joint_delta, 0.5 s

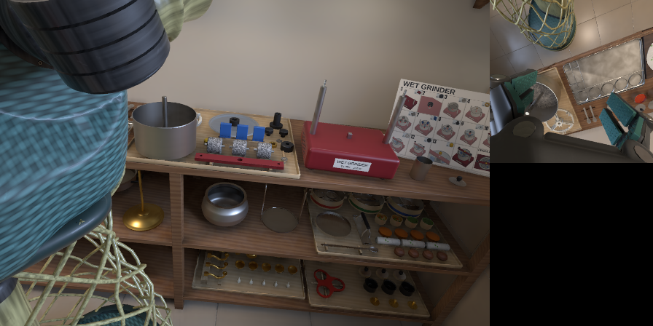R joints 112 -12 85 116 106 72 -55, 301 320 333, 0 0 -100, 0 100 0, 112. Torso joints 788. Base. Camera -120 -574 581, 69 49 -54, 62 -78 10

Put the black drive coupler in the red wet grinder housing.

R506508510500511507503496 B500500498
